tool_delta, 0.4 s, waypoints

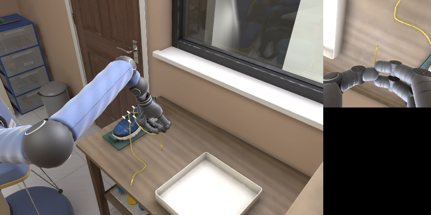R -25 816 944, 29 95 10, -85 21 48, 0, tips 0 -9 157, 15 5 159, -15 5 159. Base. Camera 961, -1 59 81, 100 2 0

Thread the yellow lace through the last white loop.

R487520475504494532500t500505497i500496498m500496498 B500500500
